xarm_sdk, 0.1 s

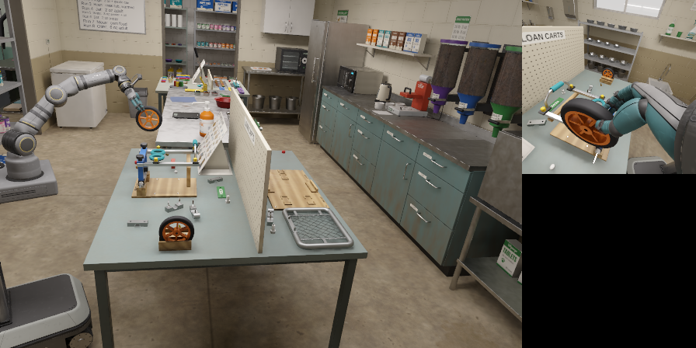R 594 -43 373, 52 -25 -82, -42 -91 0, 19, tips 13 23 104, 18 55 105, 4 55 105. Base. Camera 55 -1882 831, 53 76 -38, 84 -54 8
arm.set_servo_cartesian([594.1, -42.7, 373.4, -180.0, -35.3, -25.1])
arm.set_gripper_position(197)
arm.move_thumb(12.9, 23.4, 104.2)
arm.move_index(17.6, 54.7, 105.2)
arm.move_middle(4.0, 54.7, 105.0)
base.move(0.0, 0.0, 0.0)

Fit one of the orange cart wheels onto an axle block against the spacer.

arm.set_servo_cartesian([593.2, -42.7, 373.9, -180.0, -35.4, -25.1])
arm.set_gripper_position(43)
arm.move_thumb(14.6, 41.4, 98.2)
arm.move_index(16.8, 43.3, 101.2)
arm.move_middle(3.5, 47.4, 102.4)
base.move(-36.9, 8.2, 1.1)
